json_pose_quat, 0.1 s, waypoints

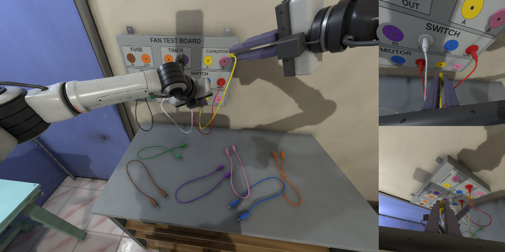R 557 -124 419, 77 54 -35, -6 -48 -87, 11. L 647 -55 213, 67 -37 -64, -10 -90 42, 10. Base. Head 0 40. Camera 155 0 504, 77 0 -64, 0 -100 0
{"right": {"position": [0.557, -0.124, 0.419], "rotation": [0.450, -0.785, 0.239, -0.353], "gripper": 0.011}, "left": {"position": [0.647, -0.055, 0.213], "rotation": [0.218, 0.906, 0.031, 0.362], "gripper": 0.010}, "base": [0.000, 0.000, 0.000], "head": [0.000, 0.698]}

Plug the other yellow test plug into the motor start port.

{"right": {"position": [0.558, -0.123, 0.416], "rotation": [0.456, -0.781, 0.240, -0.354], "gripper": 0.000}, "left": {"position": [0.654, -0.059, 0.207], "rotation": [0.220, 0.905, 0.033, 0.362], "gripper": 0.000}, "base": [0.000, 0.000, -0.001], "head": [0.011, 0.694]}
